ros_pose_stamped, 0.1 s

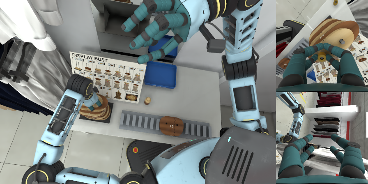R 365 142 767, -12 96 -25, -2 25 97, 44, tips 19 -30 131, 19 30 131, -19 30 131, -19 -30 131. L 448 296 268, 0 0 -100, 94 33 0, 0, tips 19 9 127, 19 -3 125, -19 -17 131, -19 17 130. Base. Camera 203 226 1006, 28 -20 -94, -35 -93 9
right_pose: {position: {x: 0.3653, y: 0.1420, z: 0.7665}, orientation: {x: 0.042, y: -0.791, z: -0.609, w: 0.041}}
right_gripper: {position: 0.0442}
right_thumb: {thumb_x: 0.0186, thumb_y: -0.0305, thumb_z: 0.1313}
right_index: {index_x: 0.0186, index_y: 0.0299, index_z: 0.1312}
right_middle: {middle_x: -0.0186, middle_y: 0.0298, middle_z: 0.1308}
right_ring: {ring_x: -0.0186, ring_y: -0.0299, ring_z: 0.1309}
left_pose: {position: {x: 0.4478, y: 0.2964, z: 0.2685}, orientation: {x: 0.578, y: 0.816, z: 0.001, w: 0.001}}
left_gripper: {position: 0.0000}
left_thumb: {thumb_x: 0.0186, thumb_y: 0.0088, thumb_z: 0.1270}
left_index: {index_x: 0.0186, index_y: -0.0028, index_z: 0.1254}
left_middle: {middle_x: -0.0186, middle_y: -0.0172, middle_z: 0.1305}
left_ring: {ring_x: -0.0186, ring_y: 0.0166, ring_z: 0.1305}
base: {forward: 0.0000, left: 0.0000, turn_left: 0.000}

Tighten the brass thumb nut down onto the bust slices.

right_pose: {position: {x: 0.3653, y: 0.1416, z: 0.7666}, orientation: {x: 0.042, y: -0.791, z: -0.609, w: 0.041}}
right_gripper: {position: 0.0450}
right_index: {index_x: 0.0186, index_y: 0.0304, index_z: 0.1312}
right_middle: {middle_x: -0.0186, middle_y: 0.0303, middle_z: 0.1308}
right_ring: {ring_x: -0.0186, ring_y: -0.0305, ring_z: 0.1307}
left_pose: {position: {x: 0.4453, y: 0.2949, z: 0.2686}, orientation: {x: 0.520, y: 0.854, z: 0.000, w: 0.001}}
left_gripper: {position: 0.0238}
left_thumb: {thumb_x: 0.0187, thumb_y: 0.0238, thumb_z: 0.1310}
left_index: {index_x: 0.0186, index_y: -0.0227, index_z: 0.1304}
left_middle: {middle_x: -0.0186, middle_y: -0.0232, middle_z: 0.1305}
left_ring: {ring_x: -0.0186, ring_y: 0.0226, ring_z: 0.1305}
